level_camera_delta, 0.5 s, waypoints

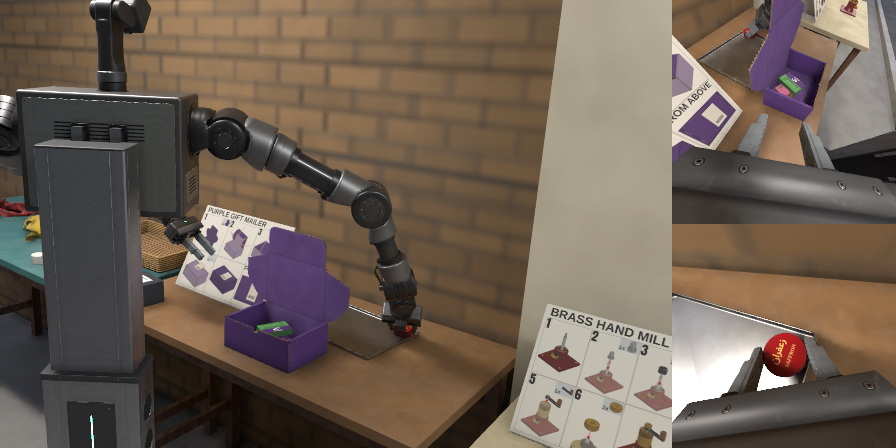R 235 758 1707, 15 72 68, 98 -1 -21, 57. L -356 561 1731, 72 62 -32, -41 0 -91, 45. Base. Camera 787, 1 25 97, 100 -5 0

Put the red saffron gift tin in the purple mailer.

R403437337500451500492 L500500500 B500500500
